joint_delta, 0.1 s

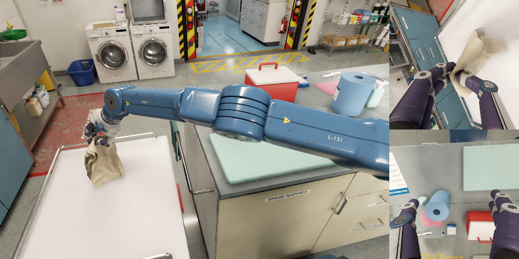R joints 162 0 76 0 -85 -90, 547 -224 422, 0 0 -100, 0 100 0, 126, tips 0 -75 146, 12 74 147, -12 74 147. L joints 140 66 40 -57 -38 17, 493 891 223, 36 56 -75, -43 -61 -66, 0, tips 0 8 145, 12 -4 147, -12 -4 148. Torso joints 783. Camera -136 678 676, 79 -15 -59, -21 -98 -3

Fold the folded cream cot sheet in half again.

R497500497500499500500 L577502509487361478501t500475486i500519490m500522488
